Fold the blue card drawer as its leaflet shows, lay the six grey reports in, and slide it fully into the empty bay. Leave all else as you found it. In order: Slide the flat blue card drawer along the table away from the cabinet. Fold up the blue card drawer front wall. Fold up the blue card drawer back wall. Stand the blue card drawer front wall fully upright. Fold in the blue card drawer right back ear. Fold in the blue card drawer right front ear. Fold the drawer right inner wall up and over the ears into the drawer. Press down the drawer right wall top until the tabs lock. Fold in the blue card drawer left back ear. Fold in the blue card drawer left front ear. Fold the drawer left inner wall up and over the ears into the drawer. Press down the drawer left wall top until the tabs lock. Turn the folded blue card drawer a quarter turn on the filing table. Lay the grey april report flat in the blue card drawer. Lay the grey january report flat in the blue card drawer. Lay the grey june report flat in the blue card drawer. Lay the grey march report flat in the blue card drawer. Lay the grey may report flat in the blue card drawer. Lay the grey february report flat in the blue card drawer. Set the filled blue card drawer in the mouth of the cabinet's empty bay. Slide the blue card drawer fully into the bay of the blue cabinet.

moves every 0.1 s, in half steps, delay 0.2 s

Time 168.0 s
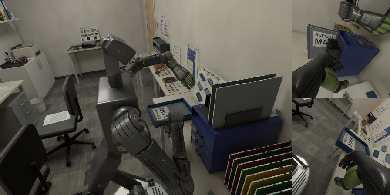C530 R518680442500600500486500599032t515523624i521570626m504571625r487571622l473573609e520665352 L557622485557582506481506598034t515478625i521429625m504428625r488428622l473426609e474606555

L541426438492502497500t500496499m500501499l500503500
L543432432492500497500t501491498i500505499m500502499
L543438427491500498500t500499500i500501500m500501500
L543440422491500498500t500502501i500499500
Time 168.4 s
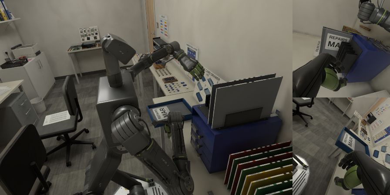C530 R518680442500600500486500599032t515523624i521570626m504571625r487571622l473573609e520664352 L567605473558581500483512598022t515471624i521435625m504433625r488434622l473431609e492601548

L542442419492500497500
L542442419492500497500e559460440
L544442420492500497500
L541442421492500497500
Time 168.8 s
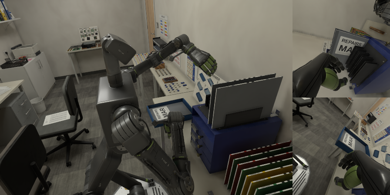C530 R518680442500600500486500599032t515523624i521570626m504571625r487571622l473573609e520664352 L577592456559581495483518597022t515471625i521435625m504434625r488434622l473432609e508594536

L542442419492500497500
L544452420492500497500t500499499r500502500l500502500
L546468421492500497500t500494499i500502500m500501500
L548482421492500497500t500498500m500502500
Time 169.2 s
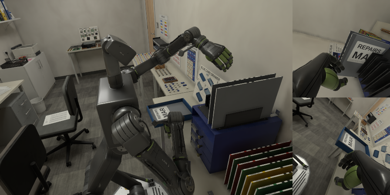C530 R518680442500600500486500599032t515523624i521570626m504571625r487571622l473573609e520665352 L587580438559580490484524596022t515472625i521434625m504434625r488434622l473432609e520585520

L548496421491500498500t500495499m500501500
L545504426492500497500t500502500i500499500e524498433
L527504455495500496500i500501500m500501500e512496461
L507500488e505504491
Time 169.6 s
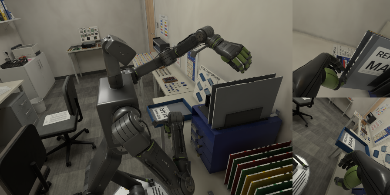C530 R518680442500600500486500599032t515523624i521570626m504571625r487571622l473573609e520665352 L599577420560579486484529594016t515467624i521436625m504436625r488436622l473434610e528582503

Li500501500e502506501
hold
L498502503
L498526499
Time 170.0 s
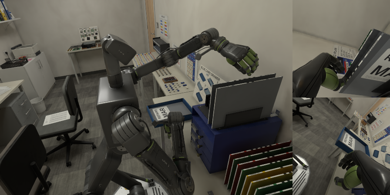C530 R518680442500600500486500599032t515523624i521570626m504571625r487571622l473573609e520665352 L601578416561578485484531594018t515470624i521437625m504437625r488436622l473434610e529582498

L498552496r500501500l500501500
L498554496t500496499i500502499m500501499
L498546496t500497500i500504500m500504500r500505500l500505500
L498528496506500502500r500505500l500506500
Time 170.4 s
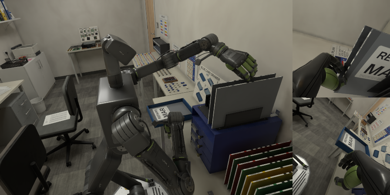C530 R518680441500600500486500599032t515523624i521570626m504571625r487571622l473573609e520665352 L601585416561578485484531594018t515470624i521437625m504437625r488436622l473434610e530586500

L497514498515500504500t500498501i500503501m500503501r500506500l500506500
L497504498519500502500t500497500i500504500m500504500r500506500l500506500
L498500496519500502500t500497500i500505500m500504500r500506500l500506500
L498498496516500502500t500496500i500506500m500504500r500506500l500506500
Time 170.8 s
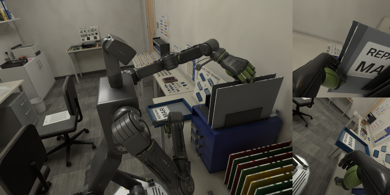C530 R518680442500600500486500599032t515523624i521570626m504571625r487571622l473573609e520665352 L601591415560580490484524596010t515467624i521441626m504442625r488442622l473440610e530588499

L497498498515500504500t500501500i500505500m500504501r500501499
L497500498515500504500i500505500m500504501
L498500496513500503500t500493498i500503499m500500499r500503499l500502500
L500498497514500501500t501485495i500505497m500500498r500501500
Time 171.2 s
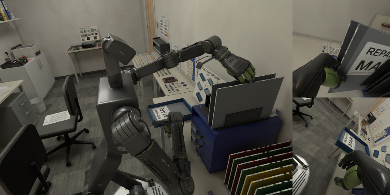C530 R518680442500600500486500599032t515523624i521570626m504571625r487571622l473573609e520665352 L601591415558581500483512598004t515466625i521447626m504447626r487446622l472447610e531584495

L498500499513500503500t502480493i499506496m500500498r500502499
L498502496509500502500t501482494r501502499
Li499509497m500503499l500501500
hold
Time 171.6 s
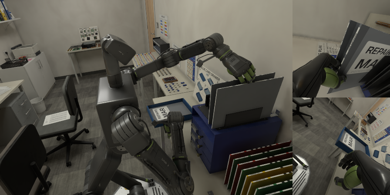C530 R518680442500600500486500599032t515523624i521570626m504571625r487571622l473573609e520665352 L601591416557582507483503599000t516463624i521448625m504448624r487447621l472448610e530580491

hold
L499492494504498501500
L499478494506498502500
L499444494e490460470
L497412498e481440465
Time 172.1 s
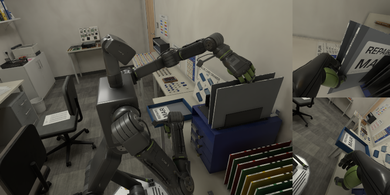C530 R518680442500600500486500599032t515523624i521570626m504571625r487571622l473573609e520665352 L601590416557582508483502599000t516463624i521448625m504448625r488448621l472449610e530579490

L493398499501500498500e472424458
L491402508e470432457
L483430532
L474460560
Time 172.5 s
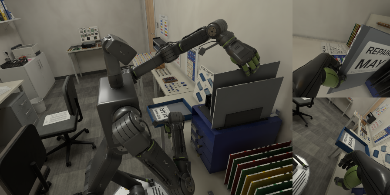C530 R519680441500600500486500599032t515523624i521570626m504571625r487571622l473573609e520665352 L602575415556582510483500599000t516463624i521448625m504448625r488448621l472449610e527567482

L467482588
L460498603502500501500
L456502605e477514601
L454502601503500500500e472514595
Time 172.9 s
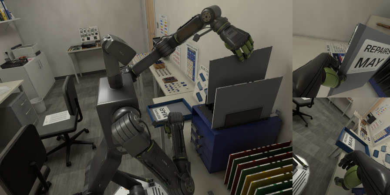C530 R519680441500600500486500599032t515523624i521570626m504571625r487571622l473573609e520665352 L597565426557582510483500599000t516463624i521447626m504448625r488448621l472449610e523563491

L454502599e467518588
L457504598502500501500t500485495i499510496m501504498e465520581
L457506598
L457508595503500502500
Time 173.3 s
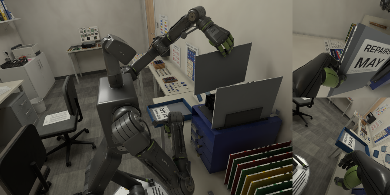C530 R518680442500600500486500599032t515523624i521570626m504571625r487571622l473573609e520665352 L588566449557581511483499599000t516463624i521447626m504448625r488448621l472449610e517566513

L456516593
L454524586503498502500
L454536579504498501500e445534564
L455546571506500502500i499510495r499500500
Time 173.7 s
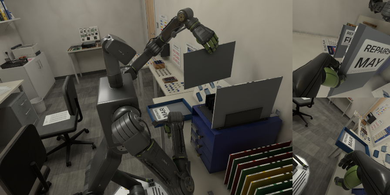C530 R518680442500600500486500599032t515523624i521570626m504571625r487571622l473573609e520665352 L579569471556582512483497599000t516463624i521447626m505448625r488448621l472449610e508572529

L451558566506500502500
L451564563506500502500
L452568559505498504500
L452570556506498502500
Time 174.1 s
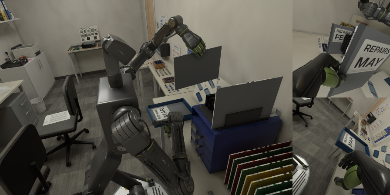C530 R518680442500600500486500599032t515523624i521570626m504571625r487571622l473573609e520665352 L569580488556581515483493598000t516462624i520447625m505448625r487448621l472449610e496581543

L452570556506500502500
L452570556506500502500
L452570556506500502500
L450570558508500503500
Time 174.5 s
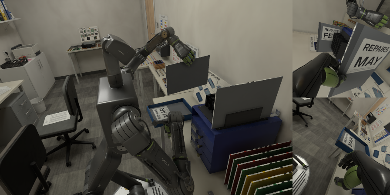C530 R518680442500600500486500599032t515523624i521570626m504571625r487571622l473573609e520665352 L558596502555581519482489598000t516462624i520447625m505448625r487448621l472449610e480592553

L450572558t499486495r501501500
L450572558505498504500
L452572559506498502500
L453570557506500502500
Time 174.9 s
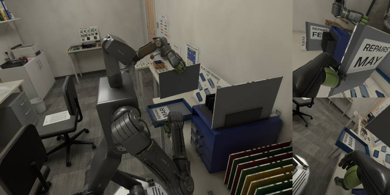C530 R518680442500600500486500599032t515523624i521570626m504571625r487571622l473573609e520665352 L548612516554581523482485597000t516462624i520447625m505448625r487448621l472449610e460599557

L450570558506500502500
L450570558506500502500
L452570556506500502500e434500484
L454566553506498502500e447502484
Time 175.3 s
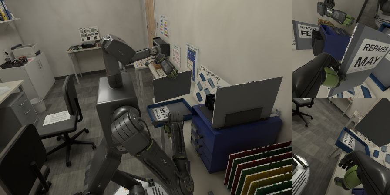C530 R518680442500600500486500599032t515523624i521570626m504571625r487571622l473573609e520665352 L537629530553581527481480596000t516462624i520447625m505448625r488449621l472449610e440600556

L471540534
hold
hold
hold
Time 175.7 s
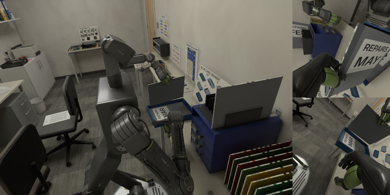C530 R518680442500600500486500599032t515523624i521570626m504571625r487571622l473573609e520665352 L528643541552580530481477595000t516462624i520447625m505448625r488449621l472449610e428599552

hold
hold
L499506502505504506500t498486495m500504498
L500518503511508511500
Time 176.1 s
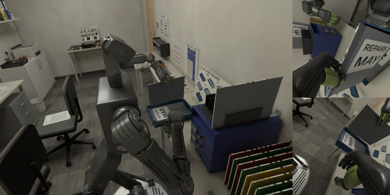C530 R518680442500600500486500599032t515523624i521570626m504571625r487571622l473573609e520665352 L529643541552580530481477595000t516462624i520447625m505448624r488449621l472449610e428599552

L502528501
L500536500505500504500
L498538503506500502500
L496534505
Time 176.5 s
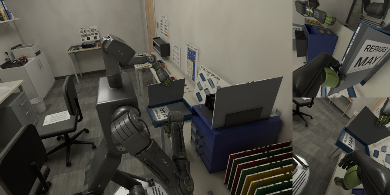C530 R518680442500600500486500599032t515523624i521570626m504571625r487571622l473573609e520665352 L529647542548581532485471595000t515462624i520447625m504448624r488449621l472449610e431599553

L495526506504500501500
L495518506504500501500t498489496i501508497m500503498
L498508503t499496499i500503499m500501499
L498500499503500500500t500501500i500499500m500499500r500499500l500499500
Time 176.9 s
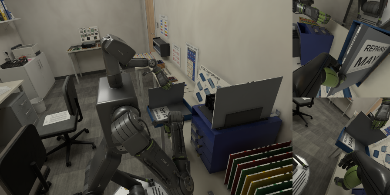C530 R518680442500600500486500599032t515523624i521570626m504571625r487571622l473573609e520665352 L528656544547581535486468594000t515462624i520447625m504448624r488449621l472449610e432599554

Lt500503500i499497500m500497501r500496500l500496500
Lt500505500i499495500m500495501r500494500l500495500
Lt500516500i500483500m500483501r500481501l500479500
L498498499t500513500m500483500l500483500
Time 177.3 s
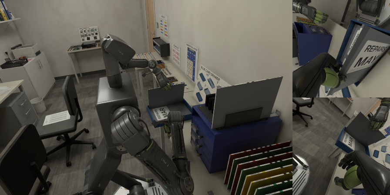C530 R518680442500600500486500599032t515523624i521570626m504571625r487571622l473573609e520665352 L528657544548580536486466593003t515465625i520445625m504447624r488448621l473448610e432599554

Lt500509500i501489500
Lt500502500m500495500r500495500l500493499
hold
Li501500500
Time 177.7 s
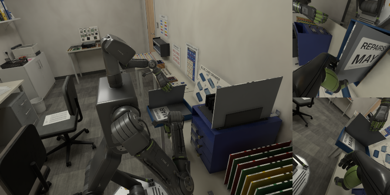C530 R518680442500600500486500599032t515523624i521570626m504571625r487571622l473573609e520665352 L528657544547580536486466593034t515478625i520429625m504430625r488430622l473430610e432599554

hold
L498498496498498499500
L499500484489494491500
L502506468484488485500
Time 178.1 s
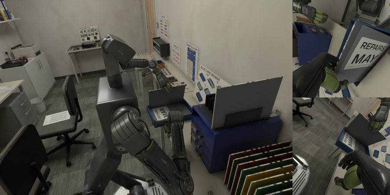C530 R518680442500600500486500599032t515523624i521570626m504571625r487571622l473573609e520665352 L528657544547580536486466593035t515478625i521428625m504428625r488428622l472425609e432599554

L507516452489492489500
L511528440
L515536435498500499500r499500499
L515544435
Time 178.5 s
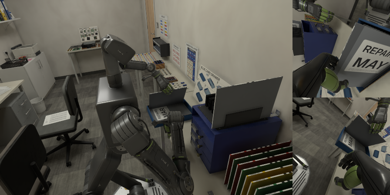C530 R518680442500600500486500599032t515523624i521570626m504571625r487571622l473573609e520665352 L529660537551580532478476595035t515478625i521428625m504428625r488428622l472425609e430599553

L514548443
L512554446r500501500
L510552452
L507552455
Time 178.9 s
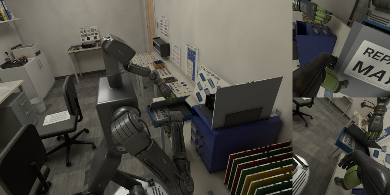C530 R518680442500600500486500599032t515523624i521570626m504571625r487571622l473573609e520665352 L533671524551580532478476595035t515478625i521428625m504428625r487427621l472425609e438601555

L509560456
L507564458
L505546464r500501500
L506522469
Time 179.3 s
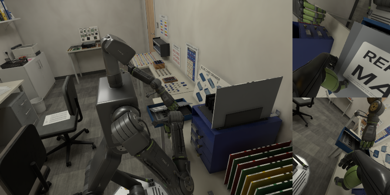C530 R518680442500600500486500599032t515523624i521570626m504571625r487571622l473573609e520665352 L535685514551580532478476595035t515478625i521428625m504428625r487427622l472425609e448606557

L505508474r500504499
L503498477r500501500
L501478483
L501454488r500499500
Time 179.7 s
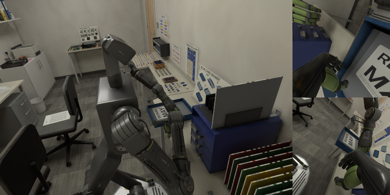C530 R518680442500600500486500599032t515523624i521570626m504571625r487571622l473573609e520665352 L536690508551580532478476595035t515478625i521428625m504428625r487429621l472425609e456611557

L503436490497500498500
L505430486491500498500
L509422485487500497500
L511420483485500496500
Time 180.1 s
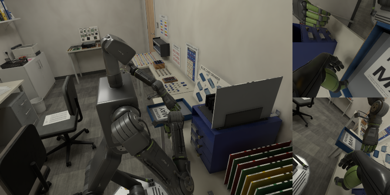C530 R518680442500600500486500599032t515523624i521570626m504571625r487571622l473573609e520665352 L537680505552580530478478595035t515478625i521429625m504428625r487428621l472425609e455609557

L511418483484500495500
L511424483485500496500
L506452489491500498500
hold
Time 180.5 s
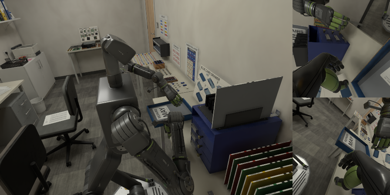C530 R518680442500600500486500599032t515523624i521570626m504571625r487571622l473573609e520665352 L540662501554581521477490597035t515478625i521429625m504428625r487428621l472425609e451605557

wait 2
L500498497
hold
L509476489498500499500
L524440476494502498500
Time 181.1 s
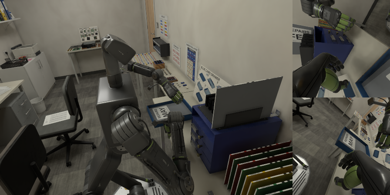C530 R518680442500600500486500599032t515523624i521570626m504571625r487571622l473573609e520665352 L541659501555582519478493597035t515478625i521429625m504428625r487428621l472425609e450604557

L535416464491502498500e544492501
L539410459491502498500e554488502
L539410462491504498500e557486498
L537412463491504498500e561488497
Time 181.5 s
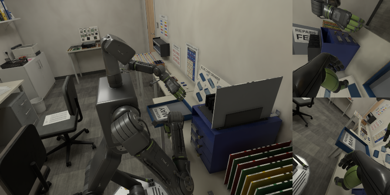C530 R518680442500600500486500599032t515523624i521570626m504571625r487571622l473573609e520664352 L546648496556582515478497598035t515478625i521429625m504428625r487428621l472425609e456604557

L537410463491502498500e561482489
L538410461492502497500e564476486
L539412457492502497500
L538416451491502498500
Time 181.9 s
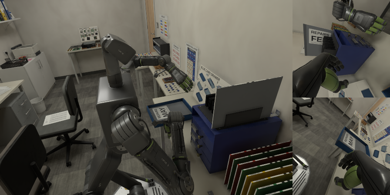C530 R518680442500600500486500599032t515523624i521570626m504571625r487571622l473573609e520664352 L555628488556582508481504598035t515478625i521429625m504428625r487428621l472425609e469600556

L539422447491502498500t500494500i500505500m500505500r500505500l500505500
L539432439492502497500
L539440429494502498500i500505500m500505500l500505500
L540444422494500498500t500496499m500501500r500502500l500503500
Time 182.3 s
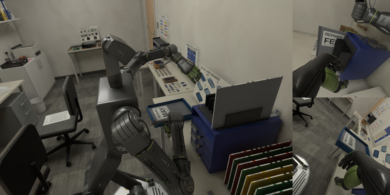C530 R518680442500600500486500599032t515523624i521570626m504571625r487571622l473573609e520665352 L564610477558582501483511598033t515477625i521429625m504429625r487429621l472426609e485595551

L539446417492500497500t500491498i500505499m500502499e569464450
L539448417492500497500t499500500i500501500m500501500r500501500e562460447
L539448417494500498500t500502500
L539450417494500498500
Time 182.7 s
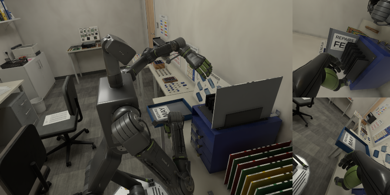C530 R518680442500600500486500599032t515523624i521570626m504571625r487571622l473573609e520665352 L573598461558581497483516597021t515470624i521435625m504433625r487433621l472432609e501588541

L538450418492500497500
L540450419492500497500
L540450419492500497500e543468425
L541454418494500498500e537468423
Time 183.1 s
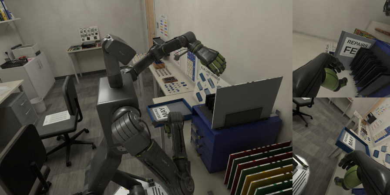C530 R518680442500600500486500599032t515523624i521570626m504571625r487571622l473573609e520665352 L582587442559581493483521596022t515472624i521435625m504434625r487434621l472432609e513580527

L541466421494500498500t500499500i500501500r500502500l500502500
L544480420492500497500t500493499i500504499m500502499
L546494421492500497500t500498500i500502500m500501500
L547502423492500497500t500493498i499504499m500503499
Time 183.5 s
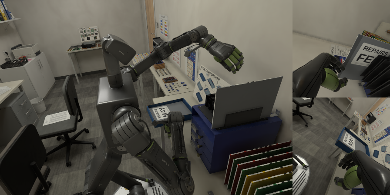C530 R518680442500600500486500599032t515523624i521570626m504571625r487571622l473573609e520665352 L592577424559580489484525595022t515472624i521435625m504434625r487434621l472432609e522574509

L537504443492500497500t500500501i499500500m500500501
L515502474t501493499i500504499m500502500
Lt500502500i500499500m500500501
Lt500504501i500498501
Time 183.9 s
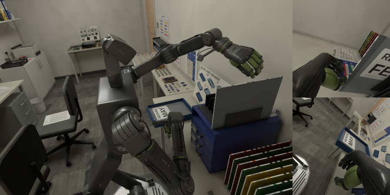C530 R519680441500600500486500599032t515523624i521570626m504571625r487571622l473573609e520665352 L602578408560578485484530594013t515466623i521439625m504436625r487436621l472434609e528575493

hold
hold
hold
L498500503
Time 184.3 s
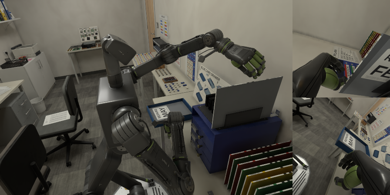C530 R518680442500600500486500599032t515523624i521570626m504571625r487571622l473573609e520665352 L603577408561578484484531594017t515469624i521437625m504436626r487436621l472434609e529575492

hold
L495498504
hold
hold
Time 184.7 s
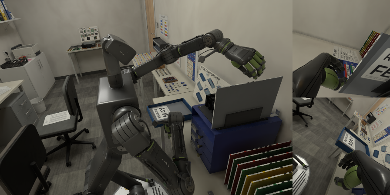C530 R518680441500600500486500599032t515523624i521570626m504571625r487571622l473573609e520665352 L603578408561578484484531594018t515470625i521437626m504436626r487436621l472434609e529575493

L498526499e501506506
L500552497t500499500m500501500r500501500l500501500
L500556497
L498544496500500500500t500494500i500506500m500506500r500504500l500505500
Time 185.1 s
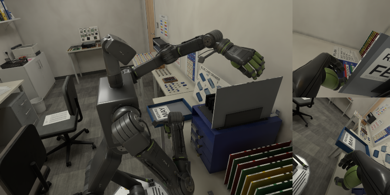C530 R518680441500600500486500599032t515523624i521570626m504571625r487571622l473573609e520665352 L603580408561578484484531594018t515470625i521437626m504436626r487436621l472434609e528576494

L498530499507500501500r500504500l500505500
L498514499516500502500t500495500i500506500m500506500r500504500l500505500
L497502498518500503500t500495500i500507500m500506500r500505500l500505500
L495498496518500503500t500495500i500506500m500506500l500505500
